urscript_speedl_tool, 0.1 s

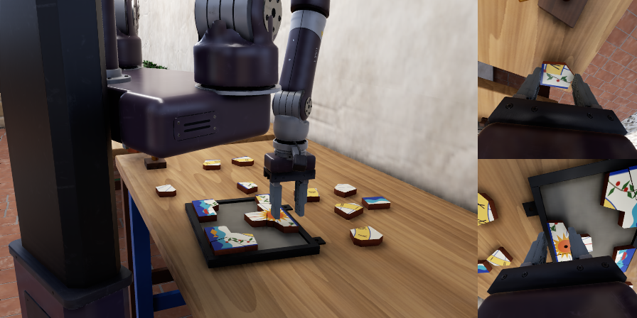R 106 377 876, 0 100 0, -96 0 -28, 43. L -334 382 1433, 0 100 0, -82 1 -58, 61. Base. Camera 431, 0 29 96, 100 -1 0

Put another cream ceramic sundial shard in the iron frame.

speedl(in_tool([0.157, -0.137, -0.006, -0.01, 0.01, 0.32]), a=5) # right
rq_move(138) # right
speedl(in_tool([0.076, 0.006, -0.138, 0.01, -0.01, 0.26]), a=5) # left
rq_move(126) # left
set_base([0.000, 0.000, 0.00])
